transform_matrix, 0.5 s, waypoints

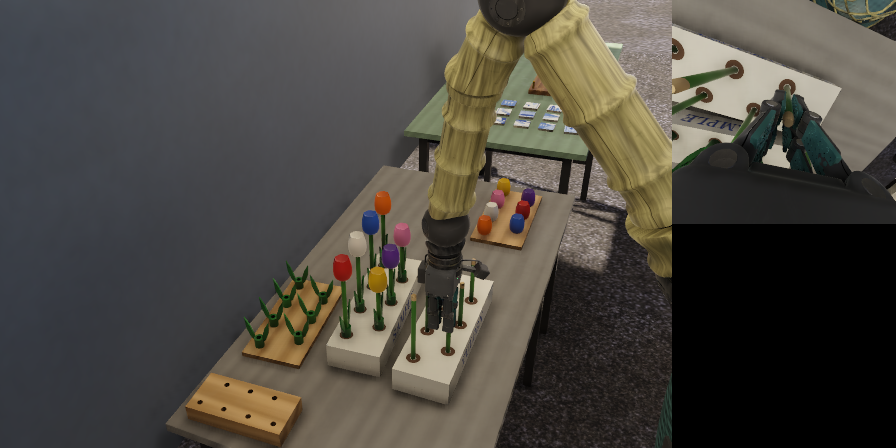R 424 -480 139, 0 0 -100, 41 91 0, 8. Base. Camera 619 574 1043, 1 -85 -53, -100 3 -5
matrix: -0.912 0.409 0.000 0.424 0.409 0.912 0.002 -0.480 0.001 0.002 -1.000 0.139; gripper: 0.008
base: 0.000 0.000 0.000

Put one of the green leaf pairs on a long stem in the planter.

matrix: -0.913 0.409 0.000 0.424 0.409 0.913 0.001 -0.480 0.000 0.001 -1.000 0.140; gripper: 0.025
